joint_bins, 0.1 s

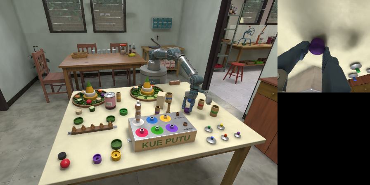R joints -21 72 43 -14 55 72, 798 241 42, 24 -13 -96, 68 73 7, 43. Torso joints 269. Base. Camera 1794 -158 694, -89 -1 -45, -2 100 1

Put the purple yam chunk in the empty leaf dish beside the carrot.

128 116 146 126 124 137 119 128 128 128 128
